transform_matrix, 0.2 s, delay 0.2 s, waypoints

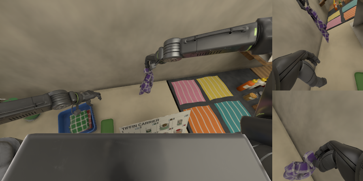R 495 -76 1182, 0 0 -100, 86 50 0, 1, tips 14 34 103, 19 47 105, 5 48 104, -9 36 47, -18 35 43. L 348 258 1042, 0 0 -100, -77 64 0, 45, tips 12 -10 105, 20 -68 106, 5 -68 105, -8 -34 55, -18 -32 50. Base. Head 0 60. Camera 120 1 1577, 50 0 -87, 0 -100 0
right matrix: -0.503 0.864 -0.002 0.495 0.864 0.503 -0.001 -0.076 0.000 -0.002 -1.000 1.182; gripper: 0.001; thumb: 0.014 0.034 0.103; index: 0.019 0.047 0.105; middle: 0.005 0.048 0.104; ring: -0.009 0.036 0.047; little: -0.018 0.035 0.043
left matrix: -0.641 -0.767 -0.001 0.348 -0.767 0.641 0.000 0.258 0.001 0.000 -1.000 1.042; gripper: 0.045; thumb: 0.012 -0.010 0.105; index: 0.020 -0.068 0.106; middle: 0.005 -0.068 0.105; ring: -0.008 -0.034 0.055; little: -0.018 -0.032 0.050
base: 0.000 0.000 0.000
head: 0.000 1.046

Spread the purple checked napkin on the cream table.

right matrix: -0.508 0.861 -0.001 0.495 0.861 0.508 -0.002 -0.076 -0.001 -0.002 -1.000 1.182; gripper: 0.000; thumb: 0.014 0.045 0.098; index: 0.018 0.040 0.102; middle: 0.005 0.042 0.102; ring: -0.009 0.037 0.047; little: -0.018 0.035 0.042
left matrix: -0.641 -0.768 0.000 0.347 -0.768 0.641 0.001 0.258 -0.001 0.001 -1.000 1.042; ring: -0.008 -0.034 0.054; little: -0.018 -0.032 0.049
base: 0.000 0.000 -0.001
head: 0.002 1.046
